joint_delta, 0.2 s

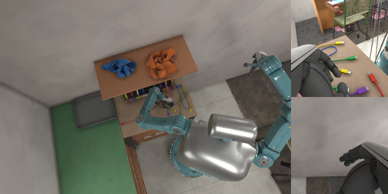R joints 136 6 -80 61 -90 102 -125, 472 -23 654, 0 0 -100, 100 0 0, 96, tips 15 -12 123, 21 106 124, 4 106 125. L joints -17 53 7 94 96 -83 -52, 233 374 62, -46 -22 -86, -57 82 10, 5, tips 18 -32 107, 18 -62 108, 6 -43 74. Torso joints 407. Base. Camera -202 248 1653, 27 21 -94, 39 -92 -9

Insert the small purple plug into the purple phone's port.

L509482473474492497437499t500500500i500500500m500500501 B500500500
